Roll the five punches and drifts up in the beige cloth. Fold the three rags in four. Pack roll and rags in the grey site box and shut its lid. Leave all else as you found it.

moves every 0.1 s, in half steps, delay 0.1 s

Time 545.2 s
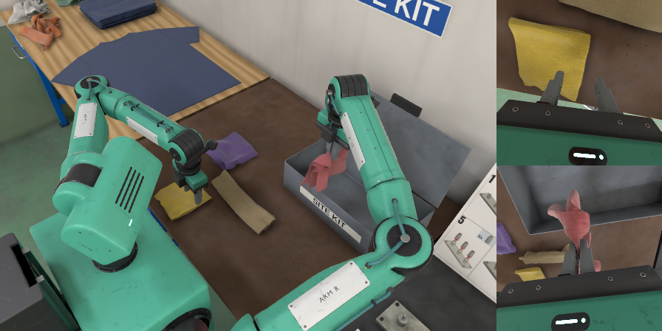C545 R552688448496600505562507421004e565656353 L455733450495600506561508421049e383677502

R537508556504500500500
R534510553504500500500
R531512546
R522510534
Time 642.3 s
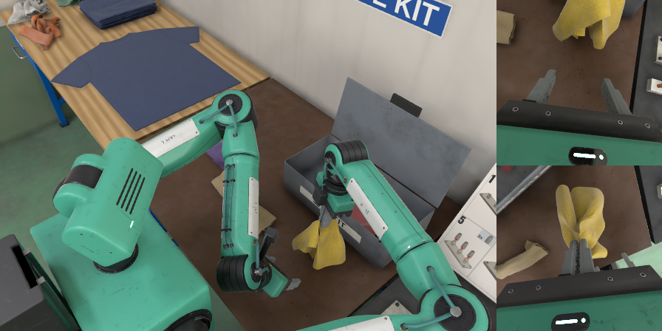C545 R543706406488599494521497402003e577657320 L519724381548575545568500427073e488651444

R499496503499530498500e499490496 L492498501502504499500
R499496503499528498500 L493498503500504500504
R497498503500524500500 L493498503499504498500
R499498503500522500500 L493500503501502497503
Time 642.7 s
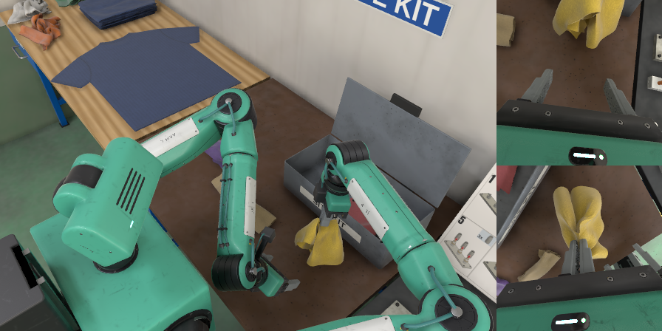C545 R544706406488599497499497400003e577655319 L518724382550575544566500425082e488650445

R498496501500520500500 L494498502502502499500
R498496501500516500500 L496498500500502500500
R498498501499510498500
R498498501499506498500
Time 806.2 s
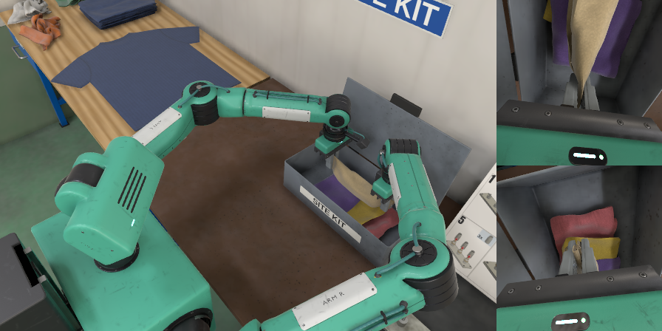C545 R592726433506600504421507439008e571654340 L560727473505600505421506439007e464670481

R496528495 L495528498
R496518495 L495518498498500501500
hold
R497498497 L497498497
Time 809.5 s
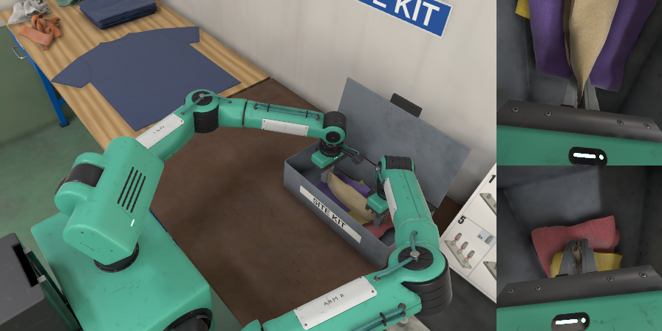C545 R590740432501600501421501439008e572663342 L557741473501600501421502438007e464678482

L497498499
hold
hold
R497498499502498499500 L499500498
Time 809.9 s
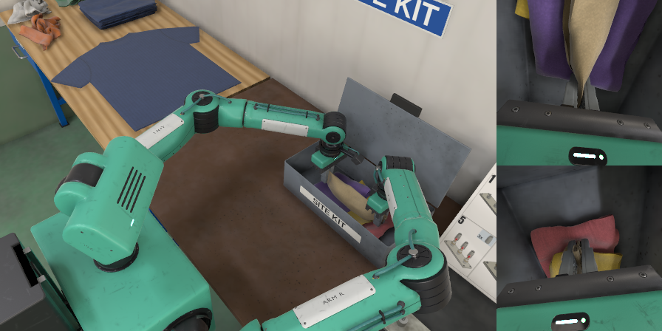C545 R590740432501600500421501439008e572662343 L557742472501600501421502438007e464678482

R497500499501498497500 L499502498
L497502499499502498500
R497500499500500500506 L497502499499502498508
L497500499500500500500
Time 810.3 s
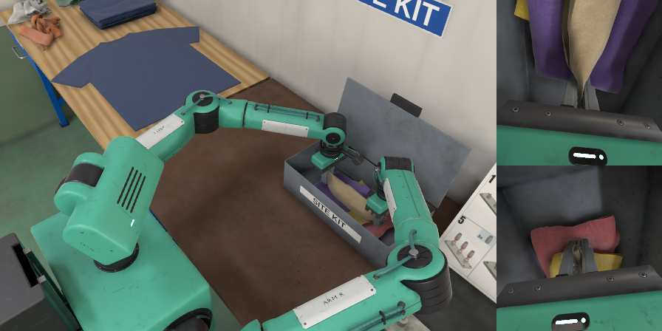C545 R590741432502600501422502438008e572662342 L558742472502600501421502439007e463678482

hold
L499496498
R497496499
L497496499
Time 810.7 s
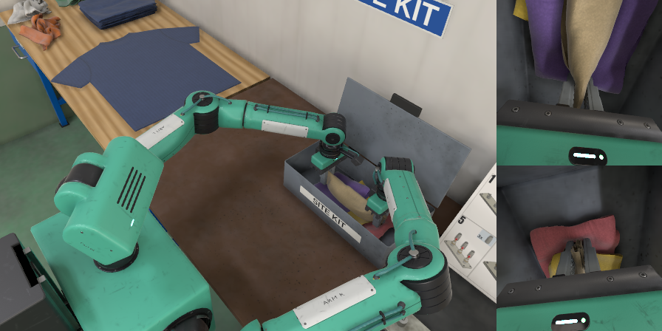C545 R590741432501600501422502438014e572662342 L558743472502600501421502439015e464678482

hold
hold
hold
hold
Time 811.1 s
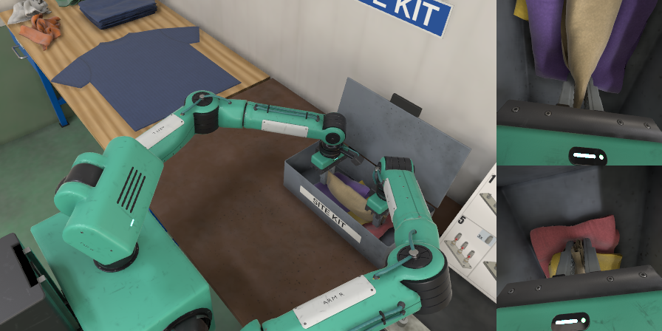C545 R590741432501600501422502438014e572662342 L558742472502600501421502439015e464678482

hold
hold
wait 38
R499498498502500499511 L497500499500500500511
hold
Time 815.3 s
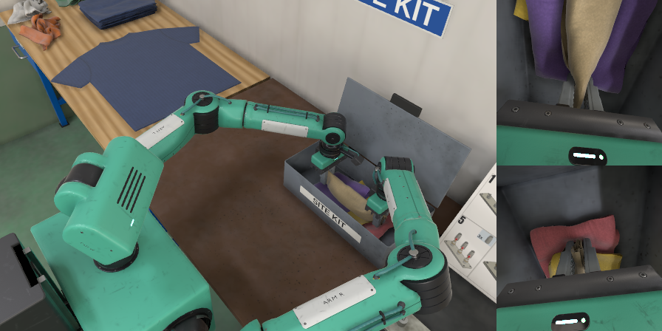C545 R590741432501600501422502438014e572662342 L558742472502600501421502439015e464678482

hold
R497496499
L497496499
hold
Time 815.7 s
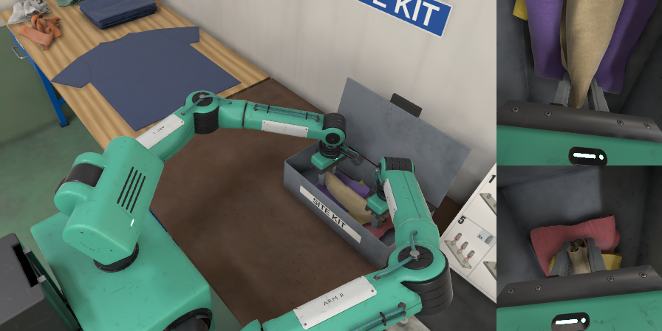C545 R590741432502600502422502438025e572662342 L557743472502600501421502439026e464678482

hold
hold
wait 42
R497498499500500500513 L500498500500500500513
hold
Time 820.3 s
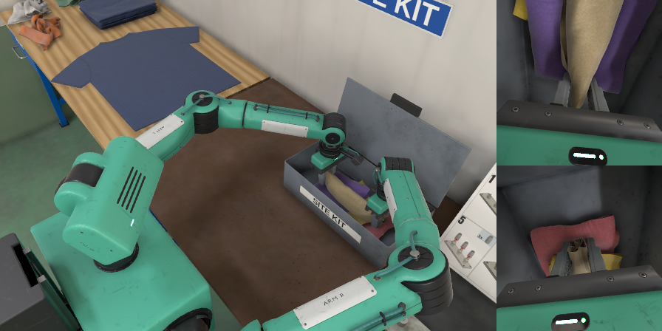C545 R590741432502600502422502438025e572662342 L557742472502600501421502439026e463678482

L497498499
hold
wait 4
R499496498
hold
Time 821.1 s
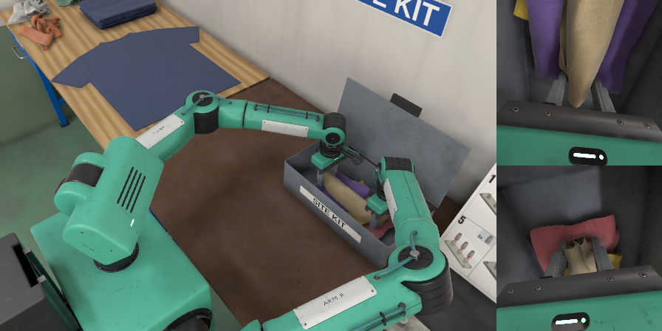C545 R590741432501600502422502438038e572662342 L558742472501600501421502439039e464678482

hold
hold
hold
hold
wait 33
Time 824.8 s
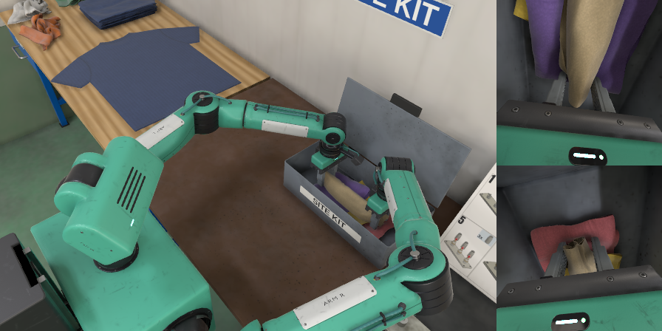C545 R590740432501600502422502438038e572662342 L558742472501600501421502439039e464678482

hold
hold
hold
R497498499500500500513 L497496499500500500513
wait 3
R499498498499500498511 L498498501500500500511
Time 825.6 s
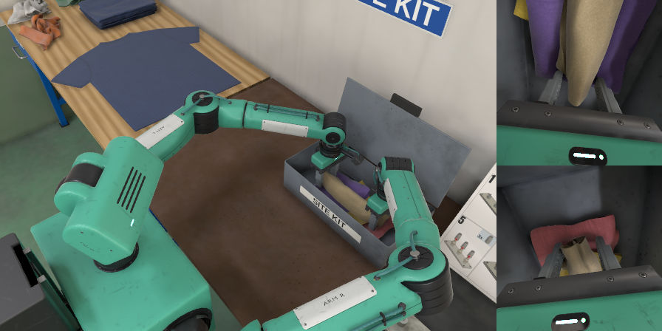C545 R590740432501600502422502438051e572662342 L557742472501600501421502439052e464678482

R499496498
R499496498500500500507 L497496499500500500506
R499496498
R499496496 L497494499
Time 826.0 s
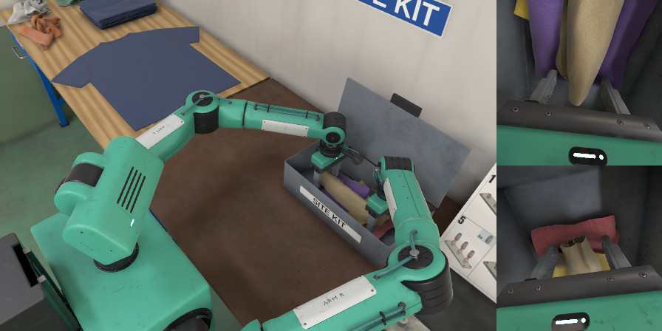C545 R591740432502600501422502438069e572662342 L557742473501600501421501439069e464678482

R499492496 L496492501
R499486498 L496488501
R499474498 L496476500501500497500
R499464496 L496462500
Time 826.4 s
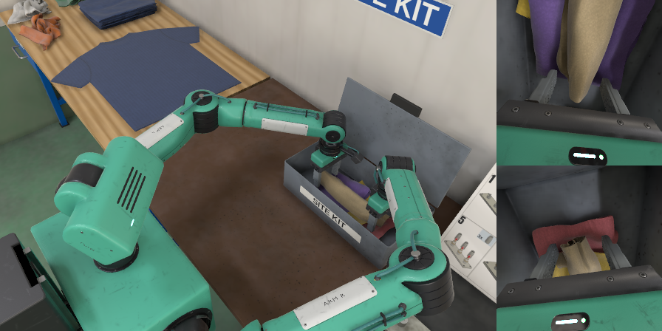C545 R591738432502600501422502438069e572660341 L557740473501600501421502439069e463677483

R498452494501500497500 L496450500
R500444494 L493442498502500499500
R500444494502500499500 L493442498e499470498
R498444494502500499500 L492444501501500497500e496468500
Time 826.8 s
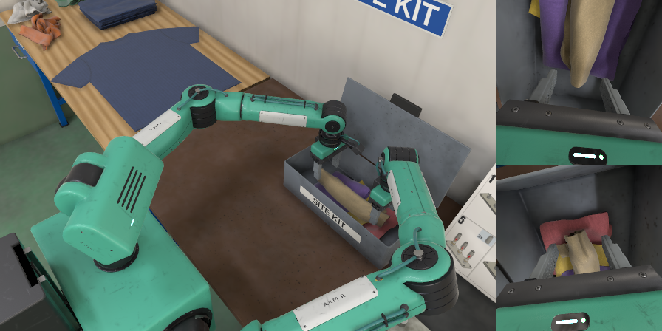C545 R591729431503600502422503438069e572656339 L557730473503600502421503439069e462673483

R498438490503500497500 L488438503503500497500
R499430486 L482432503503500497500
R497430482503500497500 L481428501503500497500
R495438483502500495500 L483434500503500497500
